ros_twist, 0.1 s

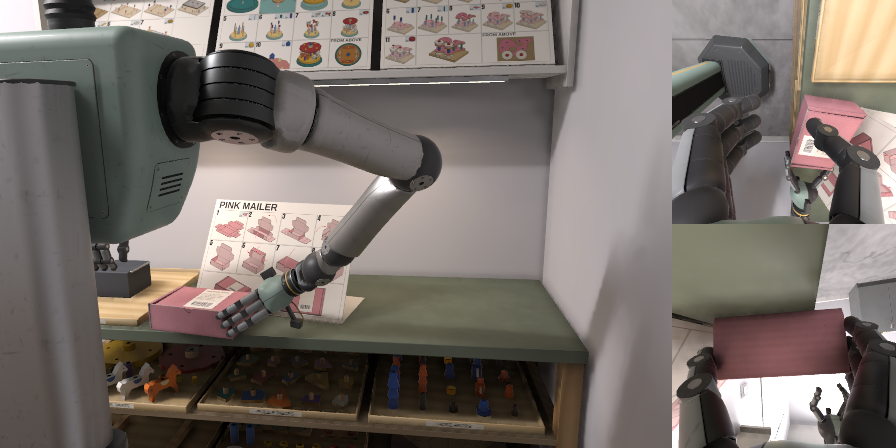R 486 -35 41, 7 85 -53, -100 8 0, 126, tips 0 -84 140, 23 69 146, 0 70 146, -23 69 145. L 384 222 187, 0 -9 -100, 100 1 0, 50, tips 0 34 145, 23 -33 146, 0 -33 146, -23 -33 146. Base. Camera -631 -543 508, 95 23 -21, 24 -97 -2

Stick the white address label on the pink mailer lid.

right_twist: {linear: {x: 0.000, y: 0.000, z: 0.000}, angular: {x: 0.00, y: 0.00, z: 0.00}}
right_gripper: {position: 0.122}
right_thumb: {thumb_x: 0.000, thumb_y: -0.027, thumb_z: -0.018}
right_index: {index_x: 0.000, index_y: 0.011, index_z: -0.005}
right_middle: {middle_x: 0.000, middle_y: 0.000, middle_z: 0.000}
right_ring: {ring_x: 0.000, ring_y: 0.026, ring_z: -0.008}
left_twist: {linear: {x: -0.003, y: -0.004, z: 0.002}, angular: {x: 0.00, y: 0.00, z: 0.00}}
left_gripper: {position: 0.050}
left_thumb: {thumb_x: 0.000, thumb_y: 0.000, thumb_z: 0.000}
left_index: {index_x: 0.000, index_y: 0.000, index_z: 0.000}
left_middle: {middle_x: 0.000, middle_y: 0.000, middle_z: 0.000}
left_ring: {ring_x: 0.000, ring_y: 0.000, ring_z: 0.000}
cmd_vel: {linear: {x: 0.000, y: 0.000}, angular: {z: 0.00}}
